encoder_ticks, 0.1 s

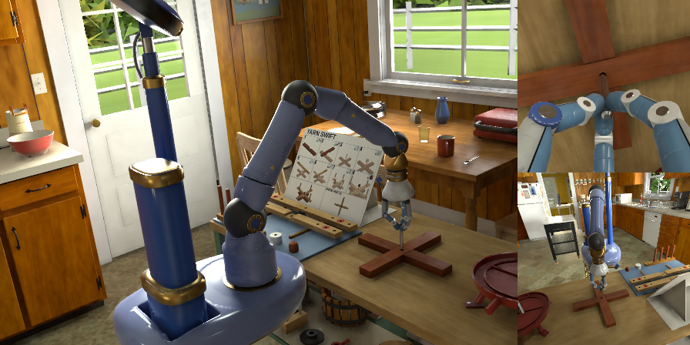R joints 4 30 -11 100 7 49 24, 528 -107 905, 4 -1 -100, 74 -67 4, 4, tips 0 -8 146, 10 6 146, -9 5 146. Torso joints 497. Base. Camera -651 -1132 1617, 53 79 -31, 80 -59 -11
2097,2387,1923,3184,2127,2604,2322,4,0,-8,146,10,6,146,-9,5,146,497,0,0,2048

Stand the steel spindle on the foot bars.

2095,2384,1923,3197,2127,2586,2322,3,0,6,138,-11,-4,132,11,-5,133,497,0,0,2048
